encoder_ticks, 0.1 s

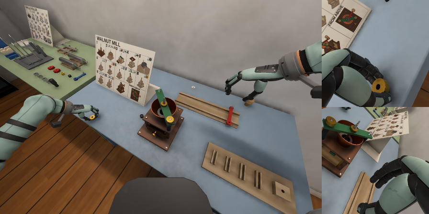R joints 43 89 -5 127 130 -86 28, 404 -247 261, 1 -1 -100, 64 77 0, 38, tips 12 14 104, 18 64 105, 4 64 105. L joints 17 63 -5 98 110 -78 -20, 470 371 15, 0 0 -100, -61 79 0, 23, tips 12 -20 105, 18 -54 105, 3 -56 105. Torso joints 203. Base. Head 0 43. Camera 165 0 515, 60 0 -80, 0 -100 0
2540,3060,1988,3498,3528,1066,2367,38,12,14,104,18,64,105,4,64,105,2244,2767,1988,3163,3294,1156,1824,23,12,-20,105,18,-54,105,3,-56,105,203,0,0,2048,2048,2537

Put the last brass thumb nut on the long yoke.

2540,3060,1988,3498,3528,1065,2367,38,12,14,104,18,64,105,4,65,105,2244,2766,1988,3162,3294,1156,1824,6,13,-31,103,18,-53,104,3,-52,105,203,0,0,2048,2048,2536
